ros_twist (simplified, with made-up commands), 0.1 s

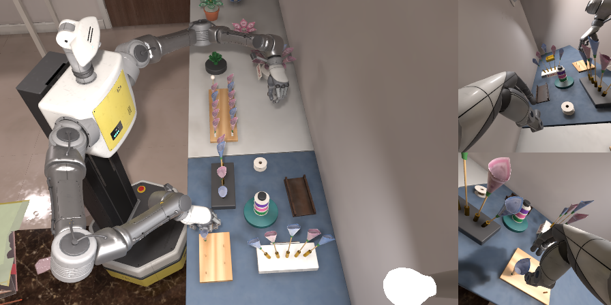R 505 -217 147, 0 0 -100, 94 35 0, 46, tips 14 20 134, 26 82 135, 7 82 135, -11 44 71. L 622 365 244, -4 -33 -94, -64 73 -24, 4, tips 17 -36 122, 18 -65 124, 7 -47 80, -11 -44 71. Base. Camera 811 -779 1397, -20 57 -79, 96 29 -3

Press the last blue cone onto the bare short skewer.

right_twist: {linear: {x: 0.001, y: 0.008, z: -0.086}, angular: {x: 0.00, y: 0.00, z: 0.00}}
right_gripper: {position: 0.047}
right_thumb: {thumb_x: 0.000, thumb_y: 0.000, thumb_z: 0.000}
right_index: {index_x: 0.000, index_y: 0.000, index_z: 0.000}
right_middle: {middle_x: 0.000, middle_y: 0.000, middle_z: 0.000}
right_ring: {ring_x: 0.000, ring_y: 0.000, ring_z: 0.000}
left_twist: {linear: {x: 0.000, y: 0.000, z: 0.000}, angular: {x: 0.00, y: 0.00, z: 0.00}}
left_gripper: {position: 0.004}
left_thumb: {thumb_x: 0.000, thumb_y: 0.000, thumb_z: 0.000}
left_index: {index_x: 0.000, index_y: 0.000, index_z: 0.000}
left_middle: {middle_x: 0.000, middle_y: 0.000, middle_z: 0.000}
left_ring: {ring_x: 0.000, ring_y: 0.000, ring_z: 0.000}
cmd_vel: {linear: {x: 0.000, y: 0.000}, angular: {z: 0.00}}
